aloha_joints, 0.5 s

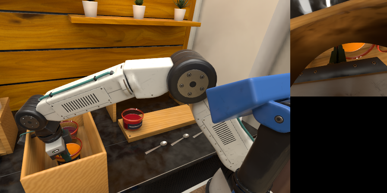R joints -62 32 83 -9 75 -25, 556 513 79, 5 -23 -97, 100 1 5, 3. Camera 64 482 586, 77 -42 -48, -45 -89 7
[-1.089, 0.560, 1.451, -0.153, 1.317, -0.436, 0.02]

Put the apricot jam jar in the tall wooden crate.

[-1.088, 0.562, 1.449, -0.151, 1.318, -0.438, 0.21]
